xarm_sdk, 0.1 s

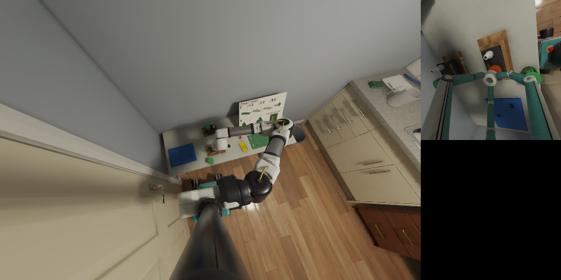R 390 -110 109, 31 9 -95, -72 68 -17, 28, tips 0 -22 198, 17 10 199, -18 10 199. Camera 31 -19 1211, 35 -6 -93, -19 -98 0
arm.set_servo_cartesian([389.7, -109.8, 108.5, -169.9, 15.8, -130.4])
arm.set_gripper_position(138)
arm.move_thumb(0.0, -21.9, 198.4)
arm.move_index(17.1, 9.9, 198.8)
arm.move_middle(-17.6, 9.8, 198.8)

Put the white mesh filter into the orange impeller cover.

arm.set_servo_cartesian([389.6, -108.3, 99.2, -170.5, 14.6, -130.6])
arm.set_gripper_position(66)
arm.move_thumb(0.0, -12.8, 195.9)
arm.move_index(6.9, 2.1, 195.6)
arm.move_middle(-6.5, 2.2, 194.8)
